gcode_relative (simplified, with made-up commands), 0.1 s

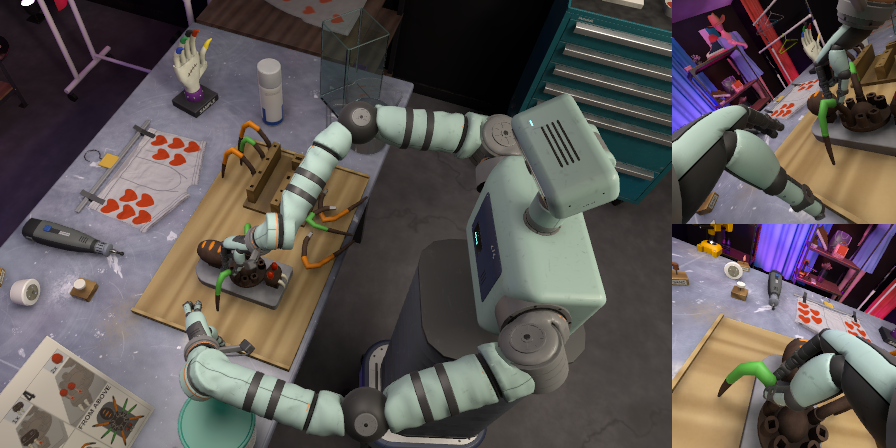R 614 -23 1099, 20 32 -93, 80 -60 -3, 5, tips 13 26 105, 14 50 106, 6 38 53. L 635 126 1126, -5 -40 -92, -62 73 -28, 81, tips 13 10 103, 18 -89 104, 3 -90 105. Base. Camera 401 546 2173, -2 -55 -83, -100 -3 5

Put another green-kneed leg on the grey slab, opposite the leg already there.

T1 G91 G1 X-3.0 Y-6.8 Z11.4 A-0.7 B0.4 C1.0 S13.3
T1 M100 (thumb) 0.0 -4.9 1.0
T1 M100 (index) -0.3 7.2 0.1
T1 M100 (middle) 0.0 -1.0 4.1
